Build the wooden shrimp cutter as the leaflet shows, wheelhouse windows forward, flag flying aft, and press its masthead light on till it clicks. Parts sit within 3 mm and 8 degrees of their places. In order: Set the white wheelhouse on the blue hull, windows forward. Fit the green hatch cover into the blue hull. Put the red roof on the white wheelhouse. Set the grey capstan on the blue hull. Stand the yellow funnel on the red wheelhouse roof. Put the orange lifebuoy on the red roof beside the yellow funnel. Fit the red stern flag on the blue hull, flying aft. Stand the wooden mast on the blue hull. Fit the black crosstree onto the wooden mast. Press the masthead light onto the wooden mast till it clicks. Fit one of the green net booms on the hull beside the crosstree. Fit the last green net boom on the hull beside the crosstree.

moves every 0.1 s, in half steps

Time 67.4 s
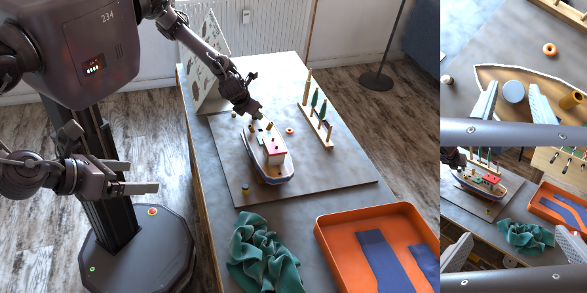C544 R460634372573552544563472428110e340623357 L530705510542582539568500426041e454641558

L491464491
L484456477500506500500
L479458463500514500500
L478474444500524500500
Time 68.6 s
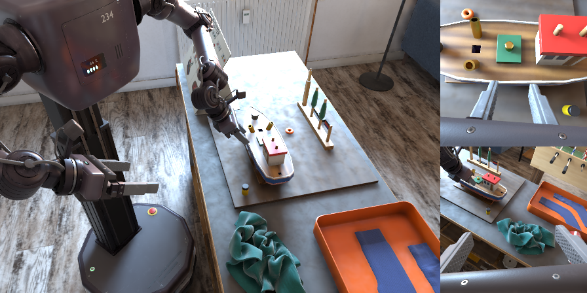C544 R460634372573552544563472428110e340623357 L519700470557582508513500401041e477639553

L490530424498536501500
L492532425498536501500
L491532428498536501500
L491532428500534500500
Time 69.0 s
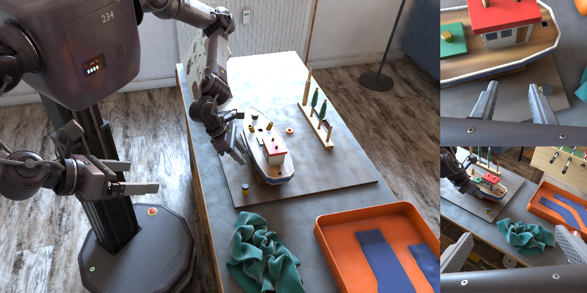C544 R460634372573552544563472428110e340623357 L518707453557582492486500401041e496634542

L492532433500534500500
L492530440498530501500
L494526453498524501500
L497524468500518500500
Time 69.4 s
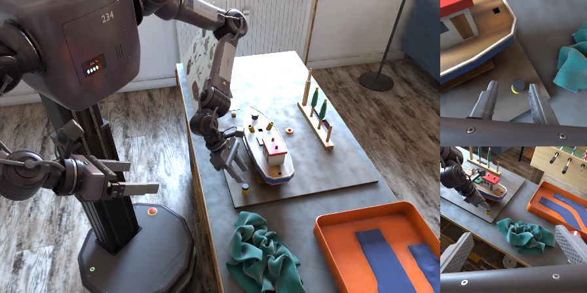C544 R460634372573552544563472428110e340623357 L517714441554582481467500406041e505631531

L502522482500510500500
L501512492
L499502498
hold
hold
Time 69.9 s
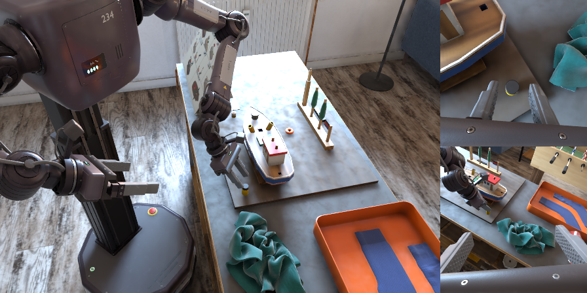C544 R460634372573552544563472428110e340623357 L517716439554582480464500407041e507631528

L504516502
L508532501
L509536499
L508532497500502500460
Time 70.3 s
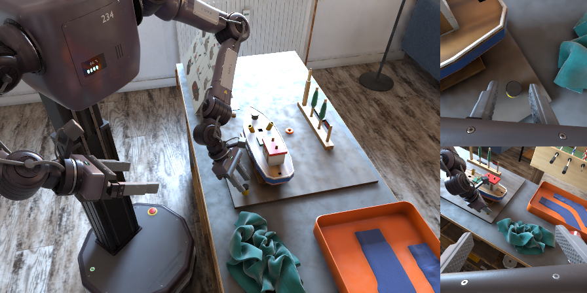C544 R460634372573552544563472428110e340623357 L518722438554582480464500407041e507632526

L506524498
L504516499
L501508502
hold
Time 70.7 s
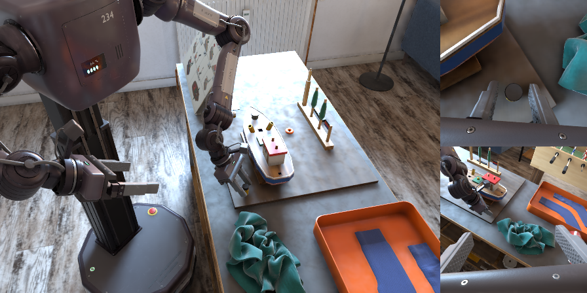C544 R460634372573552544563472428110e340623357 L520726438554582479463501407034e508633524

hold
hold
hold
hold
L500478503
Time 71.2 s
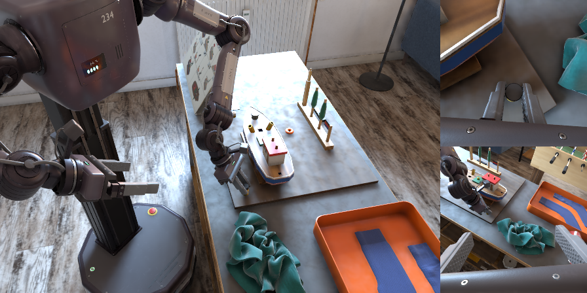C544 R460634372573552544563472428110e340623357 L520726438554582479463501407021e508633524

L501456504
L509440509498498501500
L516430513
L523418516500498500500
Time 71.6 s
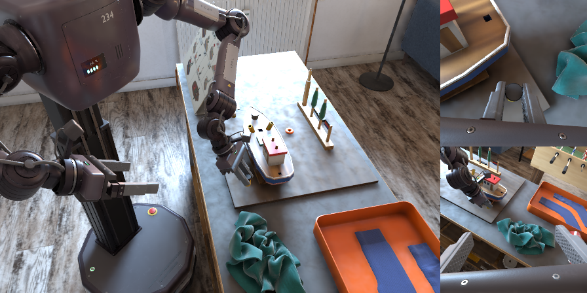C544 R460634372573552544563472428110e340623357 L522713439553582479464500407021e507630530

L527410518500496500500
L530406518
L534406520502496499500
L539410524502494499500
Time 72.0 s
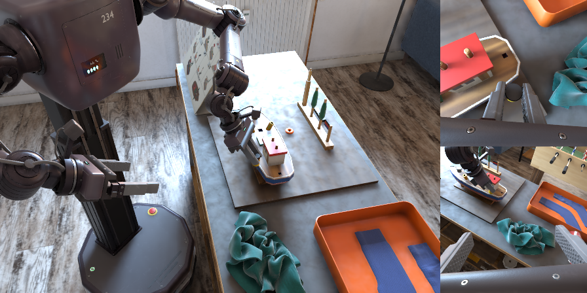C544 R460634372573552544563472428110e340623357 L528693443554582480466500406021e504630535

L544420528500494500500
L551446535500494500500e516462513
L555472540
L546494534500498500500
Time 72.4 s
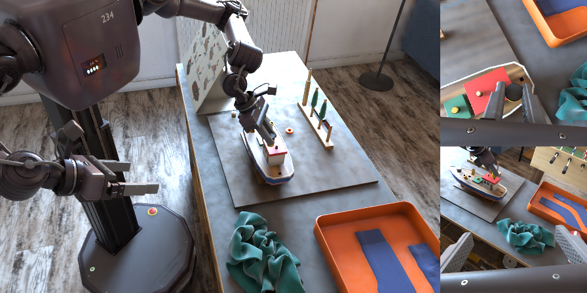C544 R460634372573552544563472428110e340623357 L539681450555582482469500405021e506624538

L529508524
L514518512
L503522505
L498514501
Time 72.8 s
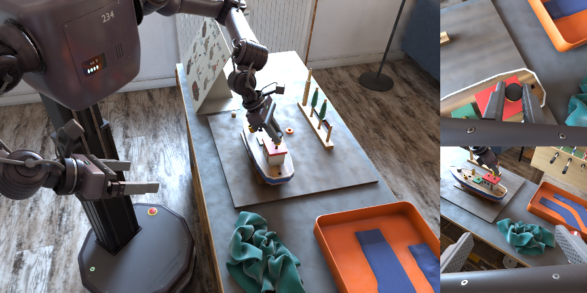C544 R460634372573552544563472428110e340623357 L543684453555582483470500405021e504621542

hold
hold
hold
hold
L498502501
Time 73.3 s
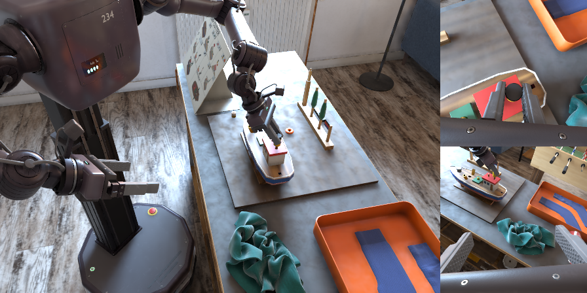C544 R460634372573552544563472428110e340623357 L543685453555582482470500405021e504621543

L498508501
L498514501
L500516503
L500514503
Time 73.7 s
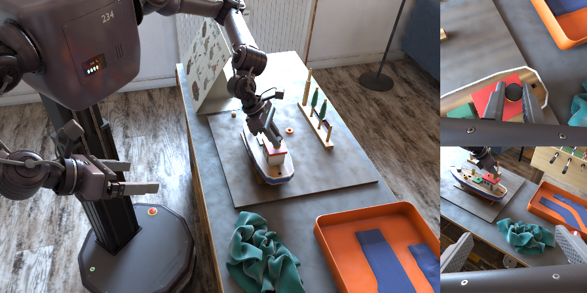C544 R460634372573552544563472428110e340623357 L544688453555582483470500405021e504621543

L497512502
hold
L498502501
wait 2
L498500501500500500511
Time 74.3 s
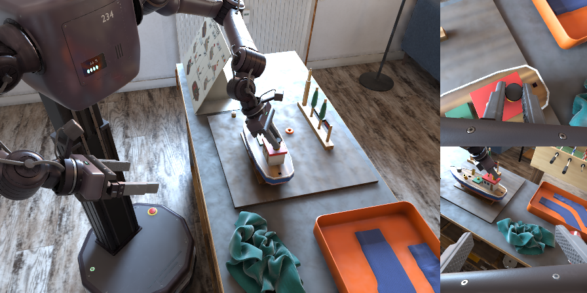C544 R460634372573552544563472428110e340623357 L543689453555582482470500405021e503621543

hold
hold
hold
hold
hold
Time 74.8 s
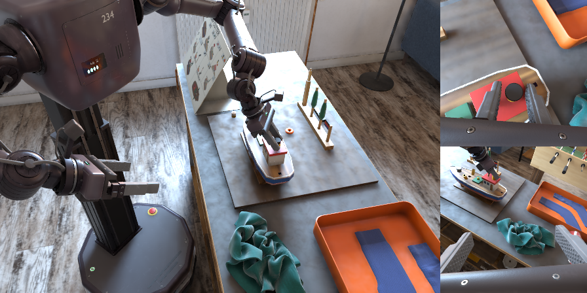C544 R460634372573552544563472428110e340623357 L543690453555582483470500405032e503622543

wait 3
L500496500
hold
L498498501
hold
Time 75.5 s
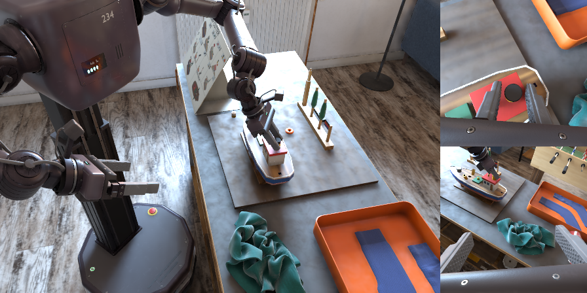C544 R460634372573552544563472428110e340623357 L543689453555582483470500405032e504622543

L497496502
L493482505
L489464505
L488450514501502502500
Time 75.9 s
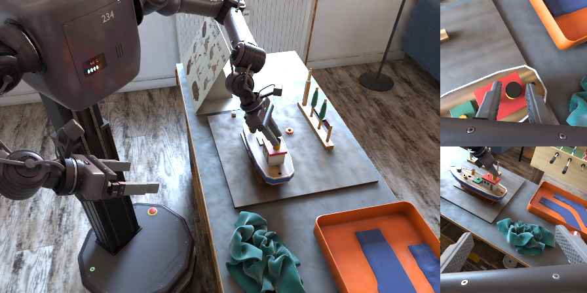C544 R460634372573552544563472428110e340623357 L542684454555582482469500405032e504621543

L490450524502506506518
L508476546506514515500
L527502566509522520500
L536518575509524523500
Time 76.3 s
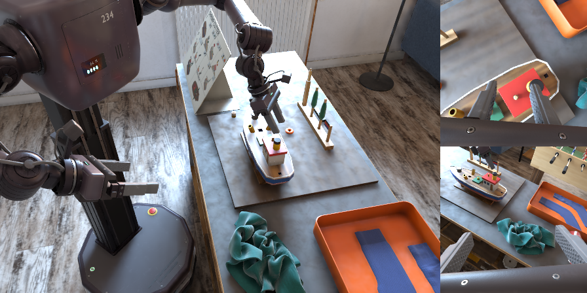C544 R460634372573552544563472428110e340623357 L544680463545587481460501408044e502611550

L537524574512524524500
L533532572513526522500
L532536570513526522500
L528542568515524521500
